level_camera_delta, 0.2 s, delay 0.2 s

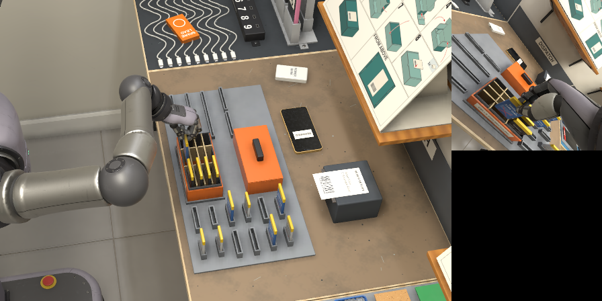R -57 1292 1162, 5 100 0, 98 -5 18, 2, tips 12 32 105, 20 46 105, 5 47 105, -9 34 48. Base. Camera 1433, 2 76 65, 100 -3 0

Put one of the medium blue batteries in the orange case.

R501523500499501500498t502510496i499494498m500496498r500500500 B500500500
